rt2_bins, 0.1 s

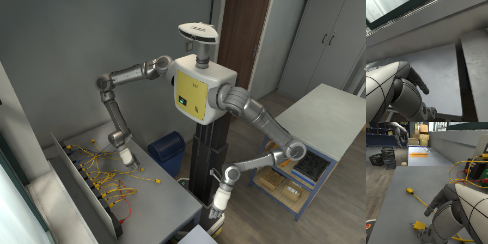R 365 -173 42, -44 23 -86, 47 88 0, 18, tips 15 26 134, 17 74 136, 7 47 80, -11 44 71. L 299 368 117, 8 -15 -99, -87 -50 1, 18, tips 15 -27 135, 16 -75 135, 7 -47 80, -11 -43 71. Base. Camera 859 690 1146, -56 -56 -61, -73 68 4

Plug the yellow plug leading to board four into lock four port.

0 125 129 122 128 128 128 226 128 128 128 128 128 128 128 128 128 128 128 128 128 128 128 128 128 128 212 128 128 128 128 128 128 128 128 128 128 128 128 128 128 128
